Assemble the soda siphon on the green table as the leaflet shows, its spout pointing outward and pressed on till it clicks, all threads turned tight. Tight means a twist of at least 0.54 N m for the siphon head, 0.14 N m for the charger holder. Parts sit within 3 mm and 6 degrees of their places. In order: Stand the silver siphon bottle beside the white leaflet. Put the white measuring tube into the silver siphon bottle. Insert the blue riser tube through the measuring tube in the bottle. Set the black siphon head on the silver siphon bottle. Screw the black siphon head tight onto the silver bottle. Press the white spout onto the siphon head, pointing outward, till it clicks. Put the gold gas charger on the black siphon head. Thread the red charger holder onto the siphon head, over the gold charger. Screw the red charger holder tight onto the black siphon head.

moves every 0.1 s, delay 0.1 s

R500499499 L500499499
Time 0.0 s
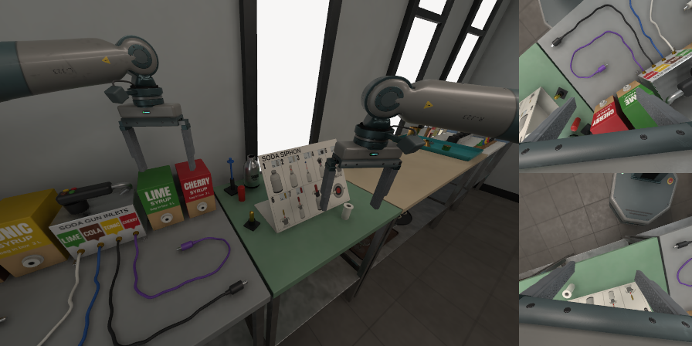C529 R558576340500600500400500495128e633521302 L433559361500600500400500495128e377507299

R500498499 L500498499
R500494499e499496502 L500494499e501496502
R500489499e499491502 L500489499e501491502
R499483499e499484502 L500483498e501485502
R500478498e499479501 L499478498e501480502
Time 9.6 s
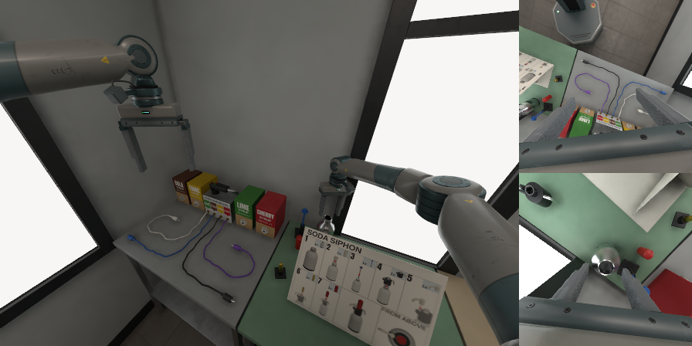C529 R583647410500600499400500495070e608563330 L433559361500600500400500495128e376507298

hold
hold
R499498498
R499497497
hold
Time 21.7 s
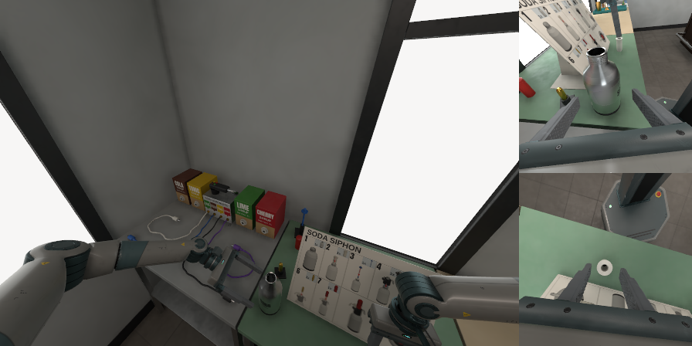C529 R584674292494599484406500533060e658569274 L498673340584550477474500403112e383598312

R500514497 L536520490
R499509498 L533519490
R499504498 L526515492
L515509494
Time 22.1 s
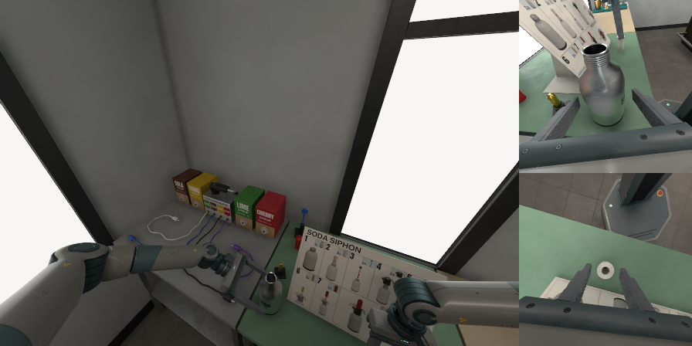C529 R584678291494599484406500533060e657570275 L509679337583550477474499404112e391603314

hold
hold
L500499499
hold
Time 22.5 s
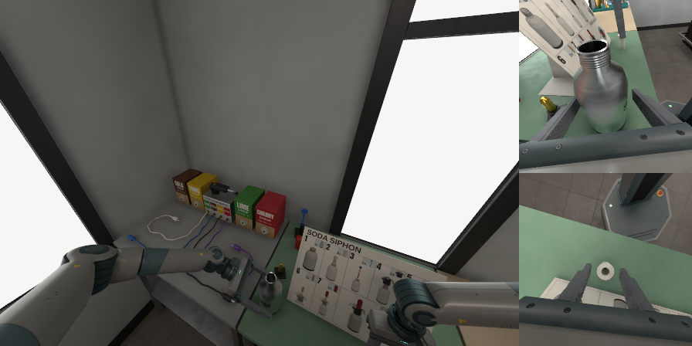C529 R584678291494599484406500533060e657571275 L512681336584550477474500403112e392604314

hold
R499499499500500500472 L499499499500500500460
L499499499500500500460
L499499499500500500460
L499499498500500500460
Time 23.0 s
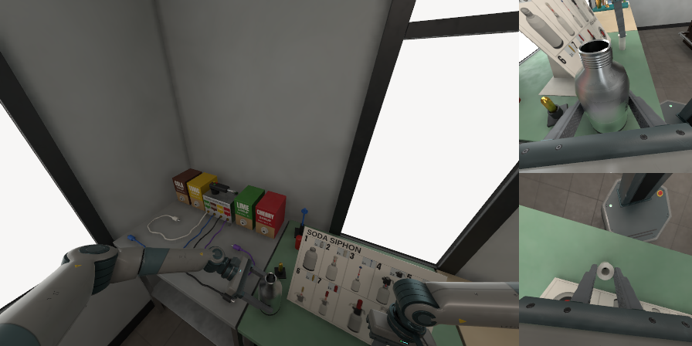C529 R584678291494599484406500533036e657571275 L512681336583550477474499403085e392604314

L499499498501500500490
R500499499500500500494 L499499498501500500490
R498494500 L499499498501500500490
R496484501
R485472508
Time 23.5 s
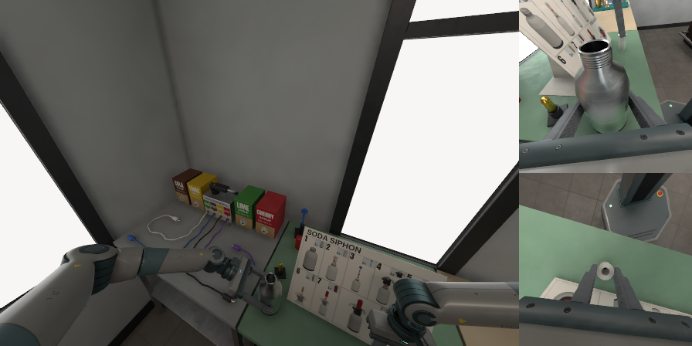C529 R584678291494599484406500533036e657570275 L512681336583550478474500403085e392604314

R470462517
R454456527e476488552
R444455533e466486565 L499499499
R439457535e458484570
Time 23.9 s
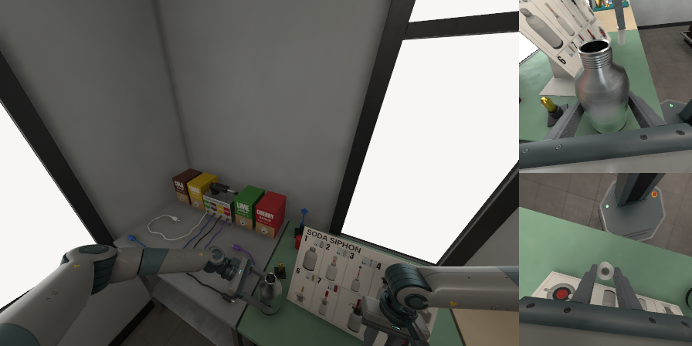C529 R574665297494599484406500533036e651566288 L512681337584550478474500403085e392604315

R438458536e452483568
R437460536e449481564
R437460536e447480559
R436460537e444477554 Le502500500
